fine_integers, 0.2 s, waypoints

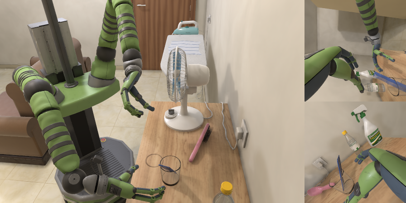R 875 -48 993, -8 91 -41, 100 8 0, 118, tips 15 -28 141, 23 110 143, 6 111 144. L 758 40 1187, 82 7 -57, -26 93 -26, 55, tips 15 -6 146, 23 -76 144, 6 -76 144. Camera 1325 -322 1676, -68 47 -56, 60 80 -6
87479,-4825,99263,-14365,-15568,-9315,11810,1514,-2762,14072,2337,11043,14347,598,11051,14363,75781,4021,118655,-4439,21394,-1321,5547,1491,-552,14578,2302,-7595,14364,584,-7603,14352

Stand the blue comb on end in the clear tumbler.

done
